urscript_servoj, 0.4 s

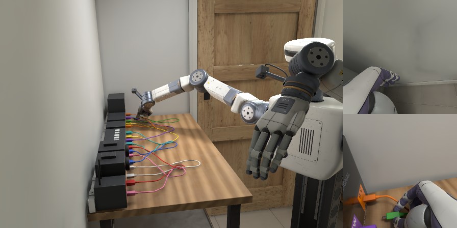R joints 7 109 -56 55 -99 49 -41, 194 -974 26, 30 -52 -80, -87 -49 0, 0, tips 12 37 124, 20 58 126, 6 45 63, -10 43 56, -22 41 50. L joints 111 35 -72 85 76 -98 47, 602 169 278, 0 0 -100, -100 0 0, 96, tips 15 12 123, 21 -106 124, 4 -106 125, -13 -107 122, -28 -104 102. Torso joints 541. Base. Camera 1104 463 551, -61 -74 -29, -77 64 -2
servoj([0.1159, 1.9037, -0.9861, 0.9513, -1.7235, 0.8517, -0.7180]) # right
rq_move(255) # right
set_thumb([0.012, 0.037, 0.124]) # right
set_index([0.020, 0.058, 0.126]) # right
set_middle([0.006, 0.045, 0.063]) # right
set_ring([-0.010, 0.043, 0.056]) # right
set_little([-0.022, 0.041, 0.050]) # right
servoj([1.9444, 0.6123, -1.2516, 1.4876, 1.3349, -1.7078, 0.8239]) # left
rq_move(0) # left
set_thumb([0.015, 0.012, 0.123]) # left
set_index([0.021, -0.106, 0.124]) # left
set_middle([0.004, -0.106, 0.125]) # left
set_ring([-0.013, -0.107, 0.122]) # left
set_little([-0.028, -0.104, 0.102]) # left
set_torso([0.541])
set_base([0.000, 0.000, 0.0000])

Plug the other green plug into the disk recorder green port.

servoj([0.1709, 2.1196, -1.0561, 1.2745, -1.7457, 0.7927, -0.6384]) # right
set_thumb([0.016, 0.047, 0.121]) # right
set_index([0.017, 0.048, 0.122]) # right
set_middle([0.006, 0.045, 0.062]) # right
set_base([0.000, 0.000, -0.0001])
